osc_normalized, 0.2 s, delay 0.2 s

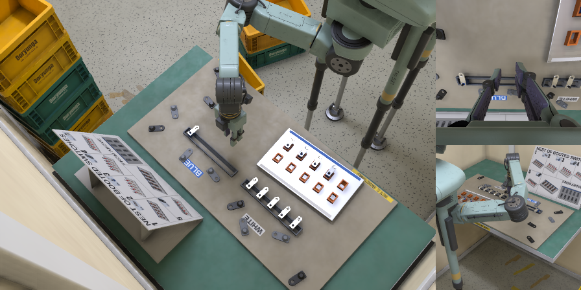R 643 -115 93, 4 0 -100, 3 100 0, 28. Base. Camera 1084 375 1376, -27 -35 -90, -68 73 -8

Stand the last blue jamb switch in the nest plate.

[0.088, -0.222, -0.001, -0.004, -0.012, -0.011, 0.54, 0.000, 0.000, 0.000]
